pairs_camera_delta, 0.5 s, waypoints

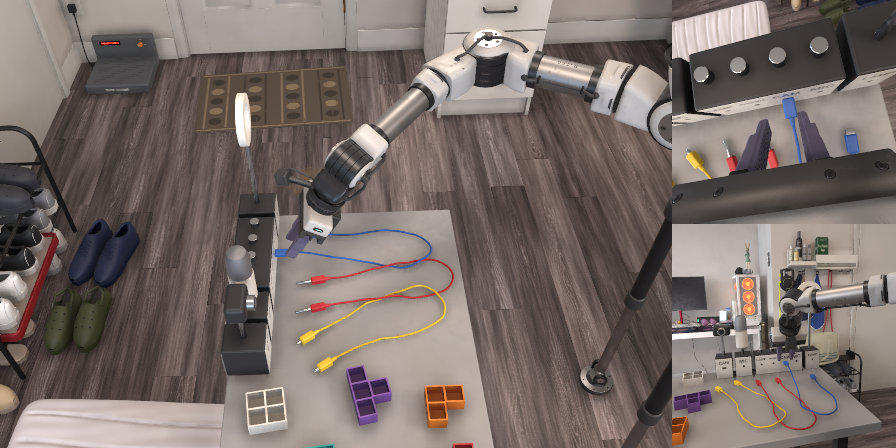R -82 37 1290, -47 63 62, -3 -71 70, 33. Camera 1823, -4 -70 -72

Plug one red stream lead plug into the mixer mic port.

position x=+74 y=+70 z=-64 rotation rx=-0.3 ry=-8.5 rz=-8.4 grip=+7
